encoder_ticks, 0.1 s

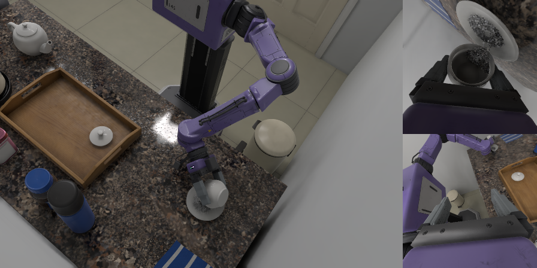R joints 142 80 75 121 130 84 -55, 352 -156 348, 2 84 -54, 98 -11 -14, 94. L joints 110 54 46 93 -1 103 -62, 612 513 74, 42 84 -33, -83 22 -51, 88. Torso joints 744. Camera 982 572 1029, -47 -20 -86, -59 79 14
3662,2961,2896,3429,3532,3001,1422,94,3300,2663,2568,3104,2032,3217,1347,88,744

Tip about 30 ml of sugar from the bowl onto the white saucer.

3662,2962,2897,3430,3532,3001,1423,94,3277,2621,2579,3050,2050,3203,1344,78,744
